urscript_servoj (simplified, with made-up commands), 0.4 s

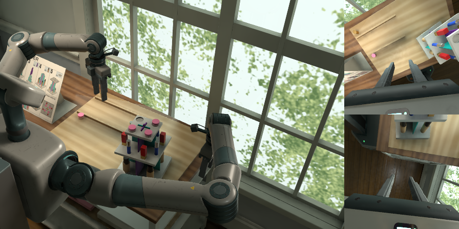R joints 126 76 -122 109 -77 87 121, 494 -480 208, 0 10 -99, 100 0 0, 51. L joints 103 27 -82 103 104 -100 59, 561 89 300, 0 -1 -100, -32 -95 1, 52. Torso joints 645. Base. Camera -517 -853 1372, 68 36 -64, 50 -86 5
right: servoj([2.2001, 1.3306, -2.1324, 1.9110, -1.3374, 1.5196, 2.1078])
right: rq_move(153)
left: servoj([1.7916, 0.4758, -1.4361, 1.7923, 1.8189, -1.7471, 1.0256])
left: rq_move(152)
set_torso([0.645])
set_base([0.000, 0.000, 0.0000])

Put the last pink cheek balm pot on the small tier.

right: servoj([2.2017, 1.3306, -2.1317, 1.9096, -1.3365, 1.5223, 2.1068])
left: servoj([1.7758, 0.6711, -1.4621, 1.7305, 1.7667, -1.7752, 0.8612])
set_torso([0.644])
set_base([0.000, 0.000, 0.0005])
